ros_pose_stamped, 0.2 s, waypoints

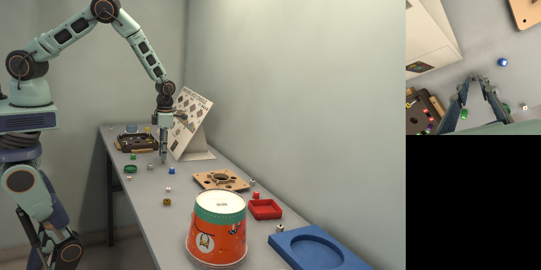R 475 -227 52, 0 0 -100, -36 -93 0, 30. Base. Camera -146 -1307 543, 58 76 -31, 81 -59 7
pose: {position: {x: 0.4747, y: -0.2273, z: 0.0517}, orientation: {x: 0.983, y: -0.181, z: 0.000, w: 0.002}}
gripper: {position: 0.0302}
base: {forward: 0.0000, left: 0.0000, turn_left: 0.000}

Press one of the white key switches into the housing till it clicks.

pose: {position: {x: 0.4754, y: -0.2263, z: 0.0391}, orientation: {x: 0.980, y: -0.197, z: 0.000, w: 0.001}}
